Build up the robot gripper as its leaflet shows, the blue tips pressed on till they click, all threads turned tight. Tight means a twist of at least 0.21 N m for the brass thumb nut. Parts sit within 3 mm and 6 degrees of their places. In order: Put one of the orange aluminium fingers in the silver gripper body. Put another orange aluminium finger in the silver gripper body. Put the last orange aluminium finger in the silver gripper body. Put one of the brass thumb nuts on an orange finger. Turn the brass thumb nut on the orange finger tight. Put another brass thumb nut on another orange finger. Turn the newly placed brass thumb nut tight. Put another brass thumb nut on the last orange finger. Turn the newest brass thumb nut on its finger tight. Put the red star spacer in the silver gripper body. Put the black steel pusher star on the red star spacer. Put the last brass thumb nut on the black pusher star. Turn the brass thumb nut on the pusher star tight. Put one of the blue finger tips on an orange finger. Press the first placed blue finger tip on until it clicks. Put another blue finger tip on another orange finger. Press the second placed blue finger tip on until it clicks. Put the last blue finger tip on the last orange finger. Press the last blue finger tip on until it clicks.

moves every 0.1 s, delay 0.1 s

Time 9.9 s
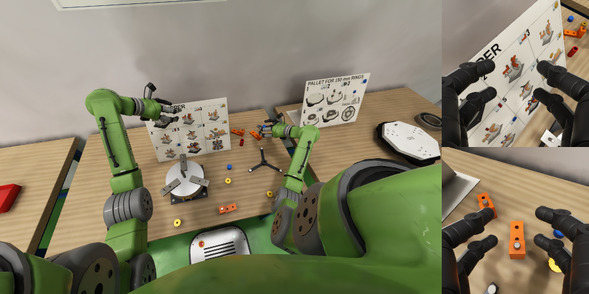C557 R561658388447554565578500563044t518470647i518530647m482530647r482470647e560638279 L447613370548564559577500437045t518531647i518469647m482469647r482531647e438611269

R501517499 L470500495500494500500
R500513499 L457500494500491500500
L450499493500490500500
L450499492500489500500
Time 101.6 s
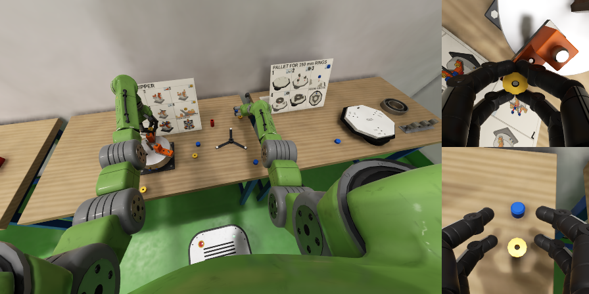C557 R532665432471563572593500538045t518469646i518531646m482531646r482470646e549607311 L407651376500600501438501422000t519507645i518492645m482492645r482508646e429597302

L501498498500554500500i500513494m500511495
L501498498500553500500
L501498498501553500500t499494497i500511495m500509496r500488494
L501498498501550500500t499495498i500509496m500507497r500489495
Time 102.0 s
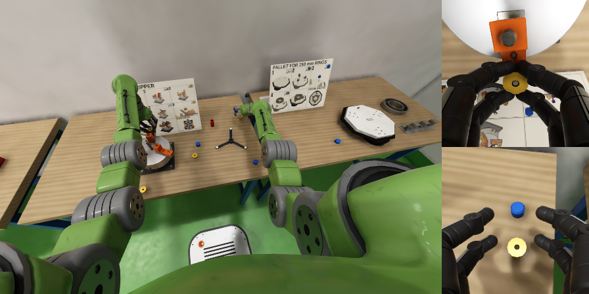C557 R532665432471563572593500538045t518469646i518531646m482531646r482470646e548607311 L407651376500600500400500499000t519507645i518492645m482492645r482508646e429599302

L501498498500532500500t499496498i500508496r500490496
L501498498500512500500m500506497r500490496
Li500508497m500505498r500491496
hold
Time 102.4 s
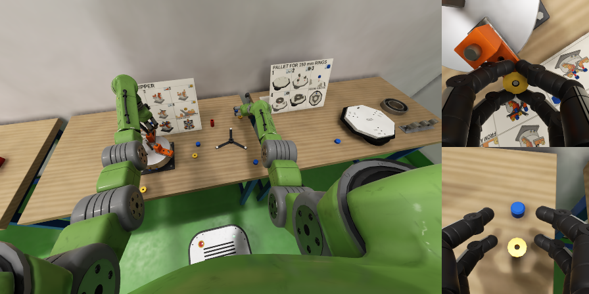C557 R532665432471563572593500538045t518469646i518531646m482531646r482470646e548607311 L407651376500600500411500545000t519507645i518491646m482493645r482509646e429600302

Lt499497499i500508497
Lm500504498
L501498498500497500500t499498499i500506497m500503498r500493497
L501498498500492500500t499503500i500500499m500498500r500499499
L501497498501489500500t499509501i500493500m500492501r500506500
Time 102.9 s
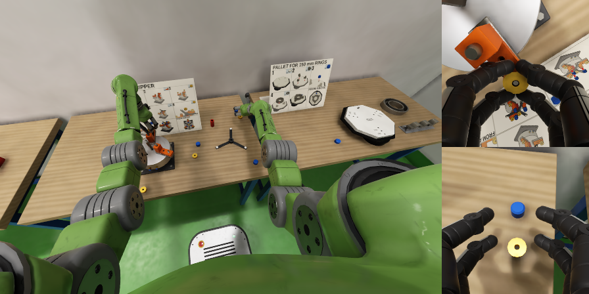C557 R532665432471563572593500538045t518469646i518531646m482531646r482470646e548607311 L407651376500600500409500542001t519508646i518491646m482492645r482509646e429600302

L501497498501487500500t499510501i500491501m500490501r500509500
L500497498500490500500t499508501i500491501m500491501r500509500
L500499498500495500500i500495501m500495501r500505501
Lt500501500i500498500m500499500
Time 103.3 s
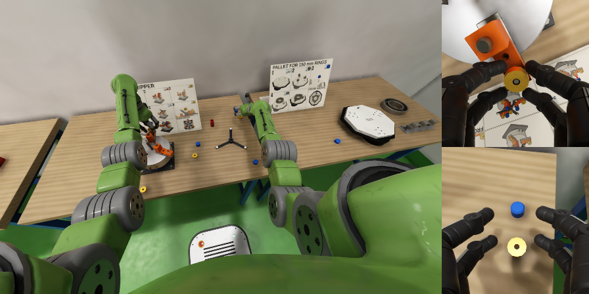C557 R532665432471563572593500538045t518469646i518531646m482531646r482470646e548607311 L407650376500600501404500528020t518518647i518482646m482482646r482518646e429599302

hold
Li500501500
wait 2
L500499497
hold
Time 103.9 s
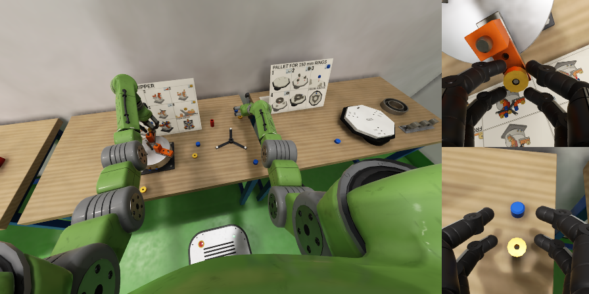C557 R532665432471563572593500538045t518469646i518531646m482531646r482470646e548607311 L407650376500600501404500527020t518518647i518482647m482482646r482519647e429599302

hold
hold
L500496498500492500500
L500494498500482500500
L500495498500472500500
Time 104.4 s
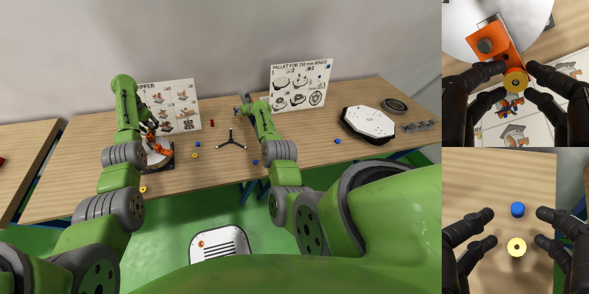C557 R532665432471563572593500538045t518469646i518531646m482531646r482470646e548607311 L407650376500600501403500523020t518518647i518482647m482482646r482519647e429599302

L501498498500465500500
L501499498500462500500
L500499498500461499500
L500499499500460499500
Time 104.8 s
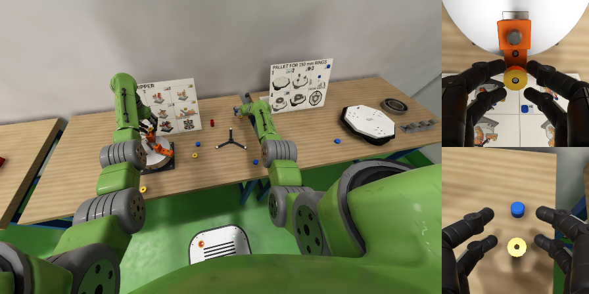C557 R532665432471563572593500538045t518469646i518531646m482531646r482470646e548607311 L407649376500600501403500475020t518518647i518482647m482482646r482519647e429597302

L500500498500462500500t500497500i500503500m500502500r500496499
L501502498500469500500t500495500i500505500m500504500r500494499
L500505498500478500500t500495500i500505500r500494500
L500503498500488500500t500495500i500505500m500504500r500495500
